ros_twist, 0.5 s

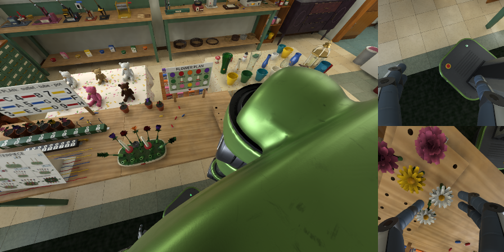R 268 -648 983, 11 2 -99, -17 98 0, 65, tips 0 -42 146, 12 40 147, -12 40 147. L 159 230 706, 30 -34 -89, -78 -62 -3, 126, tips 0 75 145, 12 -74 147, -12 -74 147. Base. Head -42 57. Camera 98 -63 1811, 40 -35 -85, -67 -75 0

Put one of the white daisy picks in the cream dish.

right_twist: {linear: {x: 0.000, y: 0.000, z: -0.026}, angular: {x: 0.00, y: 0.00, z: 0.00}}
right_gripper: {position: 0.064}
right_thumb: {thumb_x: 0.000, thumb_y: 0.006, thumb_z: 0.000}
right_index: {index_x: 0.000, index_y: -0.007, index_z: 0.000}
right_middle: {middle_x: 0.000, middle_y: -0.005, middle_z: 0.000}
left_twist: {linear: {x: 0.000, y: 0.000, z: 0.000}, angular: {x: 0.00, y: 0.00, z: 0.00}}
left_gripper: {position: 0.126}
left_thumb: {thumb_x: 0.000, thumb_y: 0.000, thumb_z: 0.000}
left_index: {index_x: 0.000, index_y: 0.000, index_z: 0.000}
left_middle: {middle_x: 0.000, middle_y: 0.000, middle_z: 0.000}
cmd_vel: {linear: {x: 0.000, y: 0.000}, angular: {z: 0.000}}
head: {pan: 0.00, tilt: 0.00}
